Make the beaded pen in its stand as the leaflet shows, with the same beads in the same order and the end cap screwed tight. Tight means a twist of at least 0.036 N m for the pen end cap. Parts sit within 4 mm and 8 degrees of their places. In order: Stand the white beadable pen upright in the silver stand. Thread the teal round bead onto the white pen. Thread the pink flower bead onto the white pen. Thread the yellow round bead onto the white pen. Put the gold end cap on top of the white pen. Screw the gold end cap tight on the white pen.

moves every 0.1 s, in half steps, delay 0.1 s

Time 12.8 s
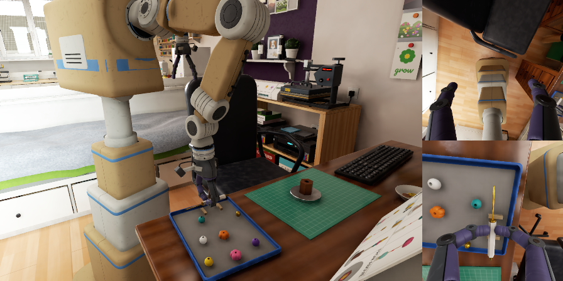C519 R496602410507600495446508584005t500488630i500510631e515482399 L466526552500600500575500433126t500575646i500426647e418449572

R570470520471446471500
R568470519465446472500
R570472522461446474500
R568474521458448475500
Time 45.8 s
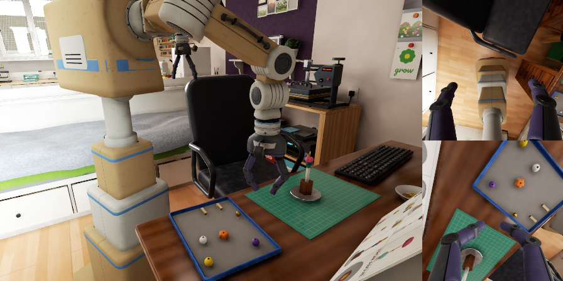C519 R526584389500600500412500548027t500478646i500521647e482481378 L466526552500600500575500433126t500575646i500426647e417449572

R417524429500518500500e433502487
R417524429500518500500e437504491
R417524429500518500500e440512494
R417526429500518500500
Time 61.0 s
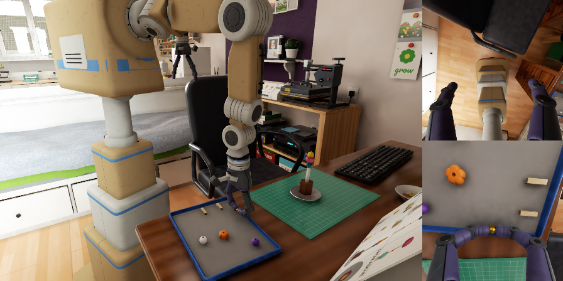C519 R516607405500600500451500587008t500487629i500512630e514479397 L467526552500600500575500433126t500575646i500426647e417448572

R536448516500448500500
R550454522500428500500
R557458528500418500500
R557456526498418500500
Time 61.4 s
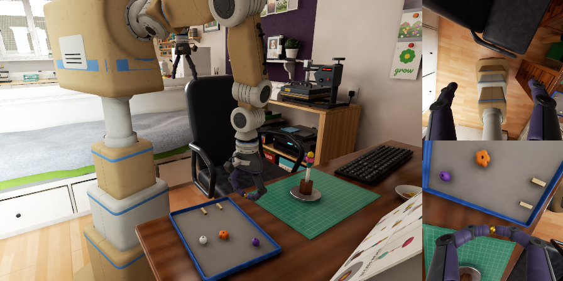C519 R526596409500600500416500554008t500487629i500511630e511473394 L467526552500600500575500433126t500575646i500426647e417448572

R556456524498418500500
R556458524500418500500
R556458526500416500500
R555456528500416500500
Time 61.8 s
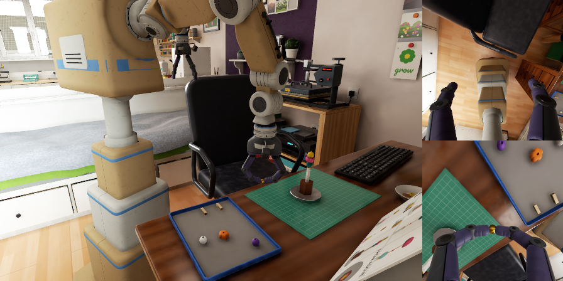C519 R537588414500600500400500505007t500487629i500511630e512472395 L467526552500600500575500433126t500575646i500426647e417448572

R556456526500416500500
R556456526500416500500
R557456526498416500500
R557456526498416500500
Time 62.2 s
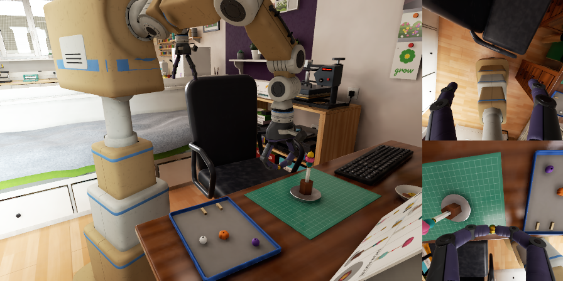C519 R549580420500600501416500446007t500487629i500511630e515473398 L467526552500600500575500433126t500575646i500426647e417448572

R556456526500418500500
R556456526500418500500
R556456526500416500500
R552458526500418498500
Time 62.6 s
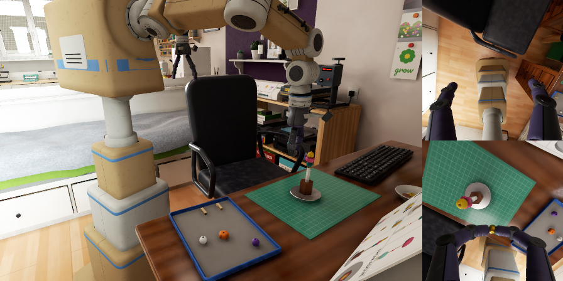C519 R562571425500600501461500408008t500487629i500511630e520477404 L467526552500600500575500433126t500575646i500426647e417448572

R550464525498422498500
R542472521498432500500e534514554
R527490515498454500500
R513506505498478498500
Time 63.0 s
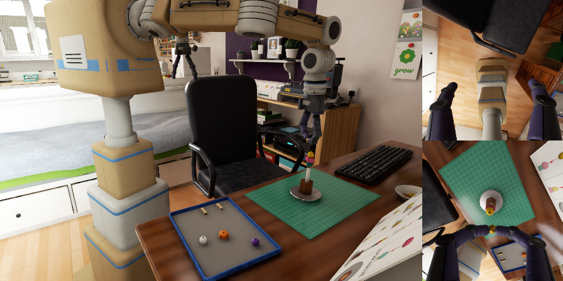C519 R572565430499600501512501401008t500487629i500511630e525480413 L467526552500600500575500433126t500575646i500426647e417448572

R500512500
hold
hold
hold
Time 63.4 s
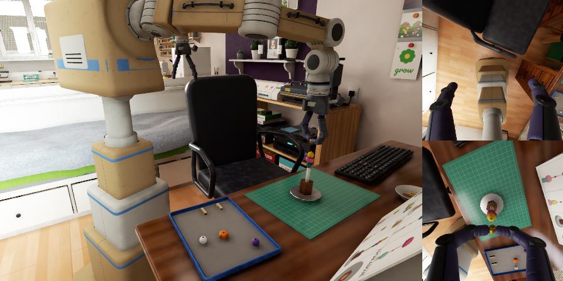C519 R573567430500600500518500402008t500487629i500511630e526481414 L467526552500600500575500433126t500575646i500426647e417448572

hold
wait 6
R496508502
R498520504
R500524504
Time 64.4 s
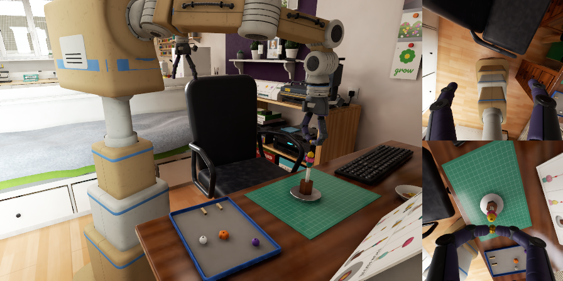C519 R574569431500600500517500402008t500487629i500511630e526482415 L467526552500600500575500433126t500575646i500426647e417448572

R500520502
R498516500
R496512502
R494506499
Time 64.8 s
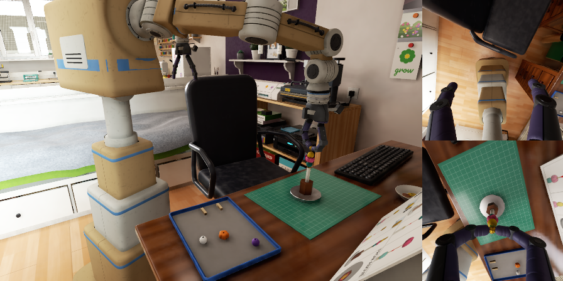C519 R574574431500600500518500402008t500487629i500511630e527483416 L467526552500600500575500433126t500575646i500426647e417448572

R494500499
hold
hold
R496498500502518500500
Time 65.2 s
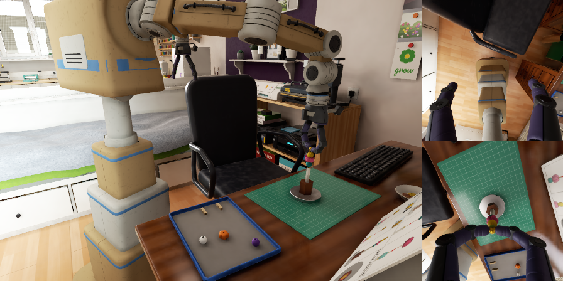C519 R574574431500600500516500401008t500487629i500511630e527484416 L467526552500600500575500433126t500575646i500426647e417448572

R496498500502542500500
R494498499500570500500
R492498501498592500500
R492498499500608500500
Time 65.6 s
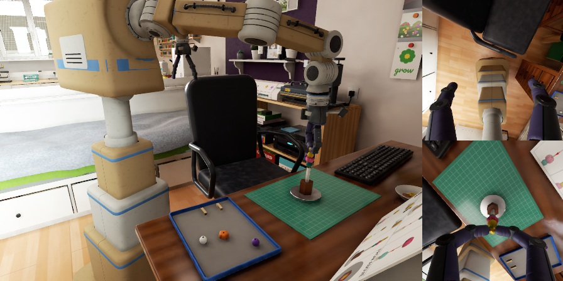C519 R574574431500600500472500404008t500487629i500511630e526484416 L467526552500600500575500433126t500575646i500426647e417448572

R492498499500616500500
R492498499500618500500
R494498501500620500500
R494498499500618500500
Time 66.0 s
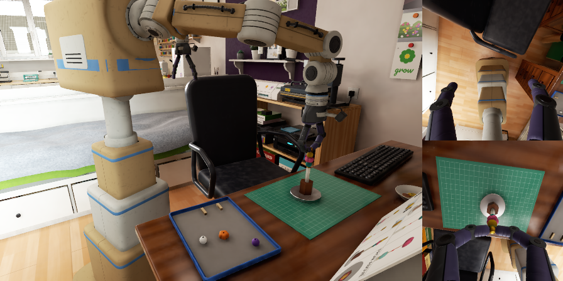C519 R573574431500600500410500457008t500487629i500511630e526485415 L467526552500600500575500433126t500575646i500426647e417448572

R494498501500620500500
R494498499500620500500
R496498500500618500500
R496498502500616500500
